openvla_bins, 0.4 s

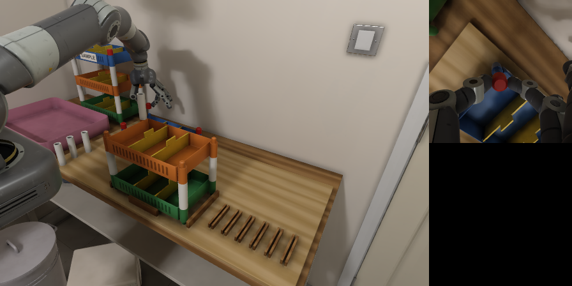R -307 -185 1263, 2 77 64, 99 -10 9, 20, tips 0 -24 175, 30 99 175, 0 20 177, -30 95 177. Camera 1422, 3 -87 -50

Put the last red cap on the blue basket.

127 136 133 128 128 129 9 128 128 128 128 128 128 128 128 128 128 128 128
